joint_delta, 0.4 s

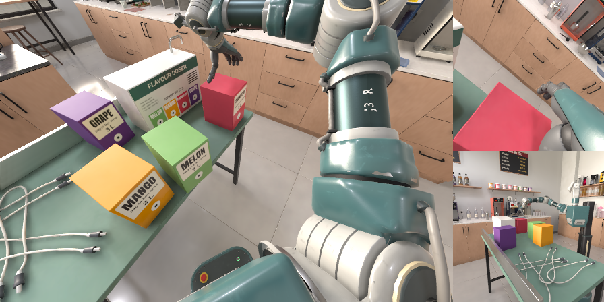R joints 121 33 -122 75 -98 83 -90, 672 -251 237, -1 1 -100, 61 -79 -1, 96, tips 16 -36 106, 21 130 107, 4 131 108, -13 131 104, -31 125 83. Torso joints 671. Base. Camera 123 -34 525, 56 -24 -80, -40 -92 0

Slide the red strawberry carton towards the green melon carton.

R484496499466493481479500t500500500i500500500m500500500r500500500l500499501 B500500500
